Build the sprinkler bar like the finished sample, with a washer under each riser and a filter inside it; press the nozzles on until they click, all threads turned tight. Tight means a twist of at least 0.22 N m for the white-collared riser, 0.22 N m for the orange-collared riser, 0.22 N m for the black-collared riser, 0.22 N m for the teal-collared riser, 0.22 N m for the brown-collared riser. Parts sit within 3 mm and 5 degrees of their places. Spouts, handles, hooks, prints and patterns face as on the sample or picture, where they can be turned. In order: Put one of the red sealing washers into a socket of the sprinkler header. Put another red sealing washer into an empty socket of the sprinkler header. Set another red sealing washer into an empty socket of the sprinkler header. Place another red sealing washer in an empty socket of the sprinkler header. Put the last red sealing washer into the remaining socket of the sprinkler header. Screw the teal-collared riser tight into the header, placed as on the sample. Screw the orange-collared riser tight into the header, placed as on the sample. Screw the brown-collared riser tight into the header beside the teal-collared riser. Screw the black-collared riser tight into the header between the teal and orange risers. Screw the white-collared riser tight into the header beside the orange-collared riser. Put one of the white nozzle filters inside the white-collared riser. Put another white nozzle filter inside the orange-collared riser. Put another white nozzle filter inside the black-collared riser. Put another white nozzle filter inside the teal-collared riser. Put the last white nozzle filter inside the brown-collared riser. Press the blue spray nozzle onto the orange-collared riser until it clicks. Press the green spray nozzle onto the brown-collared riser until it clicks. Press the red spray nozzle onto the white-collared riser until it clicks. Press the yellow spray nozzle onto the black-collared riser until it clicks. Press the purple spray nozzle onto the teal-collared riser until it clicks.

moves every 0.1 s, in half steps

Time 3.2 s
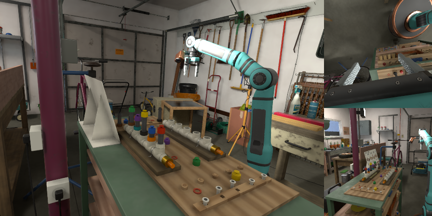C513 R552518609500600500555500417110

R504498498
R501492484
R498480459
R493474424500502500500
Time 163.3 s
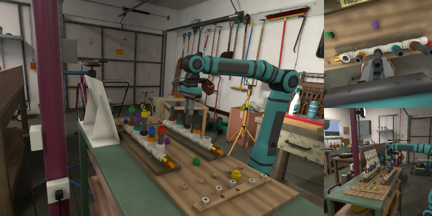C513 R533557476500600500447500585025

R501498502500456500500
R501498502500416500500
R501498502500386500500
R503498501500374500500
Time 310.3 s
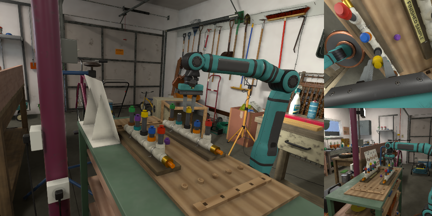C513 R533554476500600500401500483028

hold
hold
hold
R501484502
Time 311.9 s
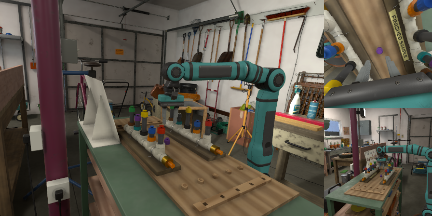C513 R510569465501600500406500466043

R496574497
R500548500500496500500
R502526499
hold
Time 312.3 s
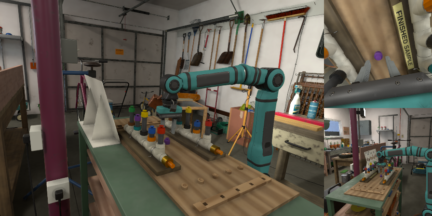C513 R509581465500600500407500463043

R502502499
hold
hold
hold
R503516501
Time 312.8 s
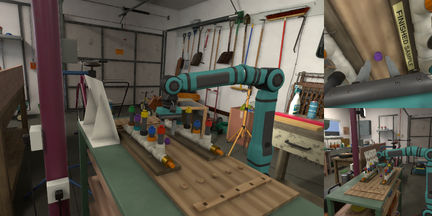C513 R509581464500600500407500463043

R501536502
R501546502
R501542502
R503532501
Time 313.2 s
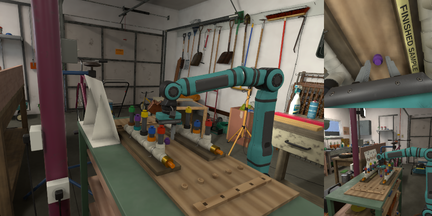C513 R509587465500600500407500463043

R503522501
hold
hold
hold
hold
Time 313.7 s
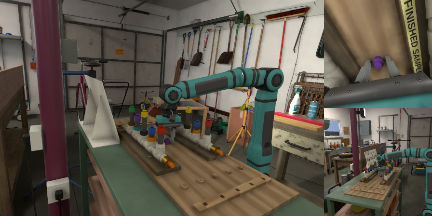C513 R509591465500600500407500463043

R502498499500500500460
R502498499500500500460
R502498499500500500464
hold
R503484501
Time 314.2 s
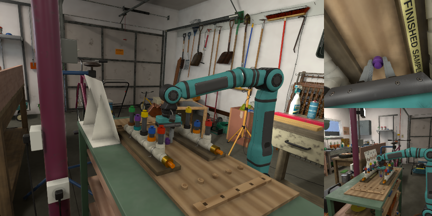C513 R509591465500600500407500463028

R504458503
R507424510
R513398518
R522384532
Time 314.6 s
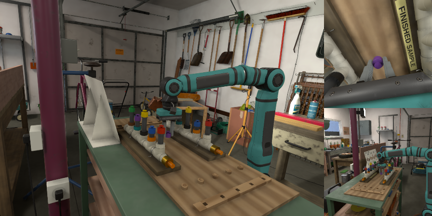C513 R510581466500600500407500463028

R531384547
R538390562
R545400572
R548414579
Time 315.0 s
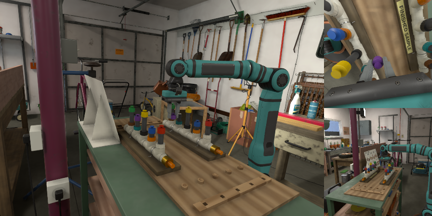C513 R516561476500600500407500463028

R549430581
R545456572
R535484554
R522504534
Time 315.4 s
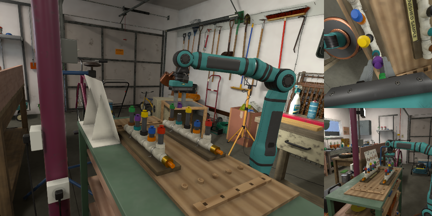C513 R523552489500600500407500463028

R512510516
R504506505501500502500
R503502501
hold
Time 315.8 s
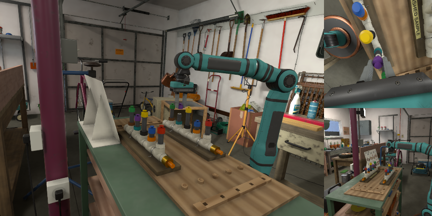C513 R524554491500600500407500463028

R502500499
hold
hold
hold
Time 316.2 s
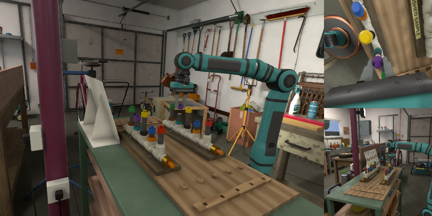C513 R524554491500600500407500463028

hold
R503512501
R503526501
R503532501
R503530501
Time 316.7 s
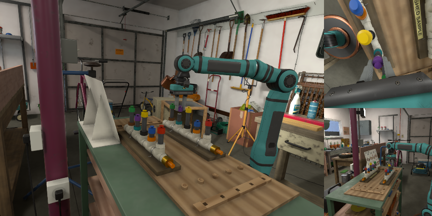C513 R524558491500600500407500463028

R503522501
R503516501
R502510499
R502508499
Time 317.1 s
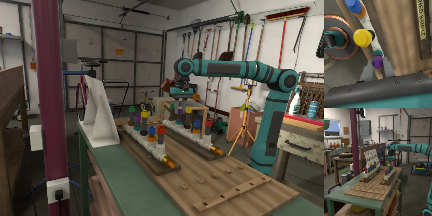C513 R524561491500600500407500463028

hold
hold
hold
R502512499
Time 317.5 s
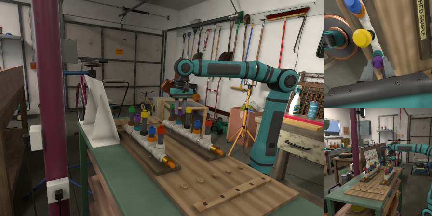C513 R524562491500600500407500463028

R503520501
R502526499
R502528499
R502522499
hold
R502514499
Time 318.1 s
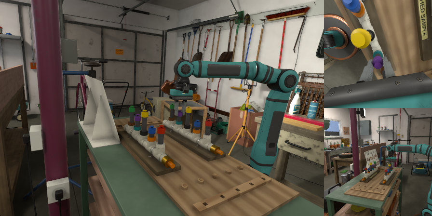C513 R524563491499600500407499463028

R502506499
R502500499
R503494501
hold
hold
hold
R503498501
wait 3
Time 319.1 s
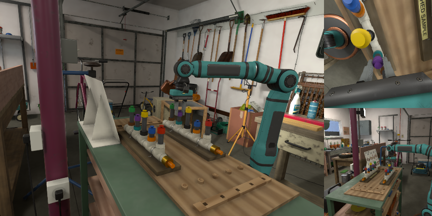C513 R524563491500600500407500463028

R503498501500500500530
hold
hold
hold
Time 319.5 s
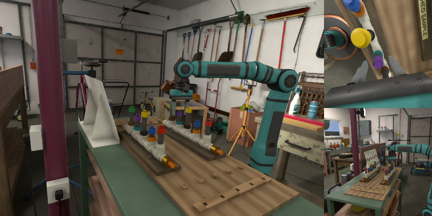C513 R524563491500600500407500463058

R502488499
R502466499
R504440498500488500500
R503414496500458500500
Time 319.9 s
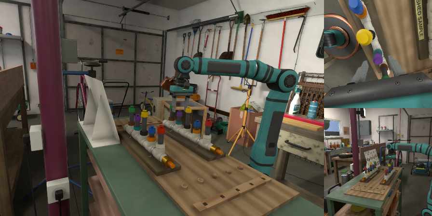C513 R524557491500600500409500459058

R505400491500426500500
R504398485500404500500
R505406478500392500500
R506416471500388500500
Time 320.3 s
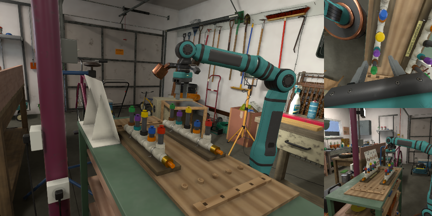C513 R525540488500600500447500415058

R507422463500386500500
R508428456500386500500
R509432449500390500500
R508442443499400498500
